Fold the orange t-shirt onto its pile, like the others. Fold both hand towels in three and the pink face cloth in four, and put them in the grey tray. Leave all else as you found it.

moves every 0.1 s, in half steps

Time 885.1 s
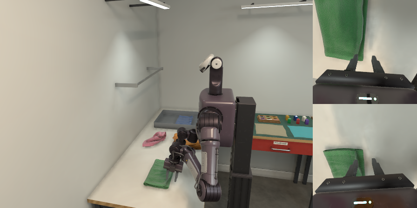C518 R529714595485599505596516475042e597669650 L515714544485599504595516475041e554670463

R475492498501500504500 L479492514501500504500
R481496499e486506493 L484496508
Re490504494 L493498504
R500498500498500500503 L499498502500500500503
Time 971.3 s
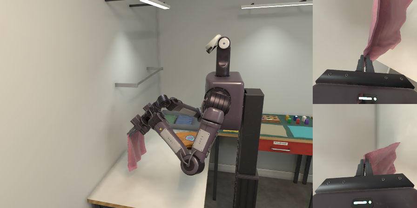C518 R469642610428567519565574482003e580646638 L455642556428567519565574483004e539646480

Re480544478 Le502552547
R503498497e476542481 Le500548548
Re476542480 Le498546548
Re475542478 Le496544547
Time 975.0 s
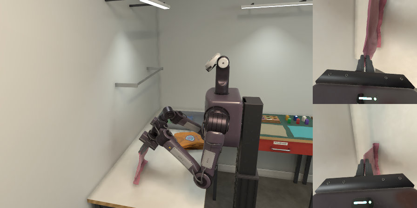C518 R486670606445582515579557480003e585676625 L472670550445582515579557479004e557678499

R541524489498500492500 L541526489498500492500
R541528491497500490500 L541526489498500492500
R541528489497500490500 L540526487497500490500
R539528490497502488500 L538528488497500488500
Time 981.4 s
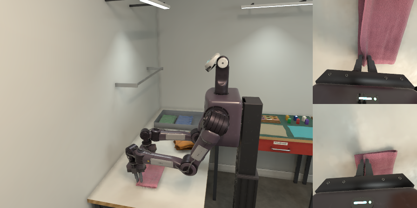C518 R483721607514599496596485475003e566672605 L467722552515599496595485475009e541671517

R496500501501500502518 L496500501501500504512
R494500502501500504500 L496500501
R490498503501500504520 L494498502501500504512
R483498505501500504500 L486498504502500506500
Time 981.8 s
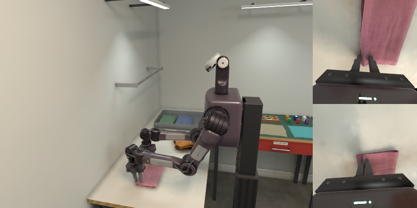C518 R481722608512599497596487475003e565672606 L465722552513599497596487475023e540671516

R475498507502500506521 L479498506502500506500
R471496508502500506500 L473496507502500506500
R469494508502500506503 L473494507502500506503
R469490508502500508500 L475490507502500506500
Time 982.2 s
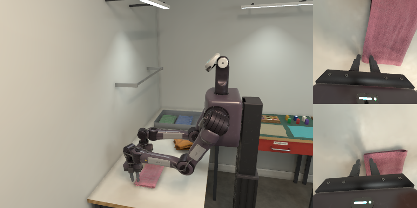C518 R474721609508600498596492475027e561669607 L459721554508600498596491474026e536669516

R475484509502500508500 L477484506502500508503
R483476507502500506500 L483476507502500508500
R489470505502500506503 L489470505502500506500
R493472504502500506500 L493472504501500504500
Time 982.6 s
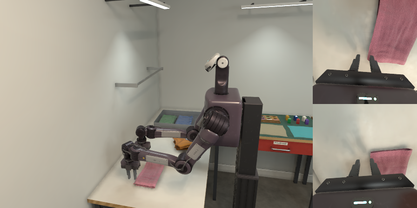C518 R470717611503600499597497474030e559668607 L455717555504600499597496474029e534668517

R499480502 L497480503501500504500
L501490502
R502496499
hold
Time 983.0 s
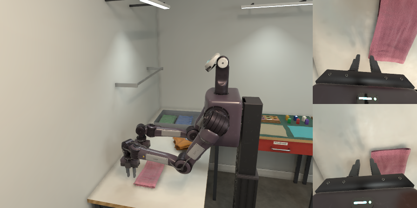C518 R469714611502600499597498474030e558668608 L454714556502600500597498474029e534668517

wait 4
R504498499
hold
hold
hold
L501498498
L501498496 B500499500
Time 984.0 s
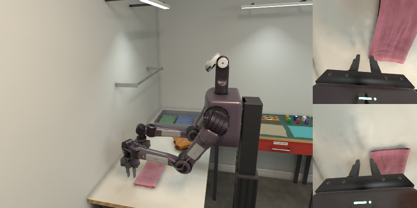C518 R469714611502600499597498474030e559668608 L454714556502600500597498474029e534668517

L500498494 B500497500
L502498491 B500496500
L502498491 B500495500
L499498488 B500493500
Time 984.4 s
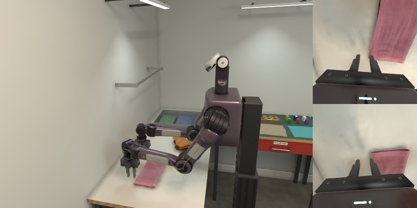C518 R470714613502600499597498474030e559668609 L454714555502600500597498474029e535668518

L498498484 B500492500
L499498482 B501491500
L499498480 B501490500
L496498478 B500489500
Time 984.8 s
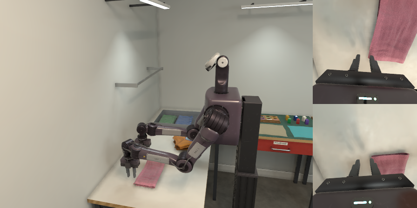C518 R470714617502600499597498474030e560668613 L454714555502600500597498474029e535668521

L496498476 B500488500
L497498474 B501487500
L497498474 B501486500
L495498472 B500486500
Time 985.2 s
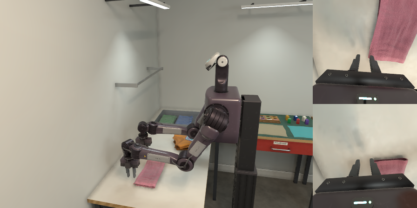C518 R472714622502600499597498474030e561668619 L454714555502600500597498474029e537669525

L494498470 B500485500
L496498468 B501484500
L498498468 B501484500
L496498468 B501484500
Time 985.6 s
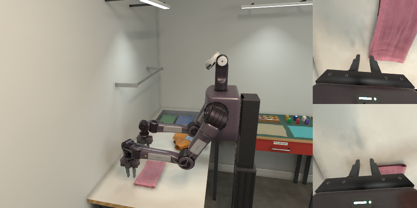C518 R473714629502600499597498474030e563668625 L454714555502600500597498474029e538669529

L496498468 B500484500
L496498468 B500483500
L496498468 B501483500
L496498468 B501484500
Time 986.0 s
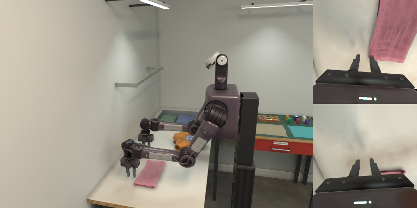C518 R475714636502600499597498474030e564668633 L454714555502600500597498474029e540669535

L494500469 B501484500
L494500469 B501485500
L496498470 B500485500
L497496472 B500485500
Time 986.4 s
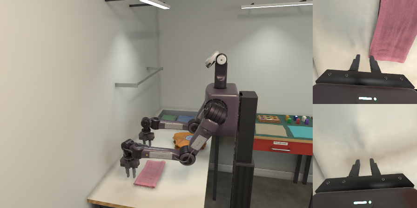C518 R476714643502600499597498474030e566668639 L454714555502600500597498474029e540669539

L497496472 B501486500
L496498476 B501487500
L496500476 B500488500
L496498478 B500489500
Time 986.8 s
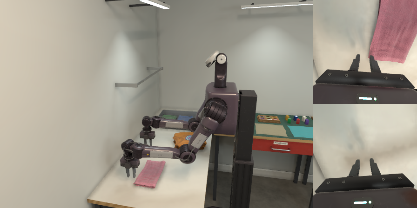C518 R477714648502600499597498474030e567668645 L454714555502600500597498474029e541669543

L499496480 B500490500
L499498482 B501491500
L498498486 B501492500
L499498488 B500493500
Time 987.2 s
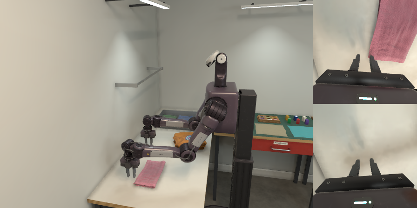C518 R478714653502600499597498474030e568668649 L454714555502600500597498474029e541669546

L499498490 B500494500
L502498491 B500496500
L502498493 B500497500
hold
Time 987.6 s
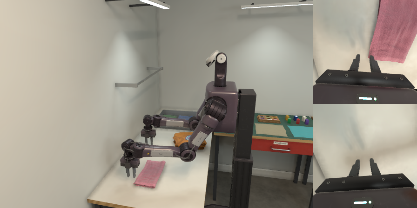C518 R479714655502600499597498474030e568668651 L454714555502600500597498474029e541669548

hold
hold
R508494506501500502500 L506496498500508500500
R516488514501500504500 L512496497501516502503
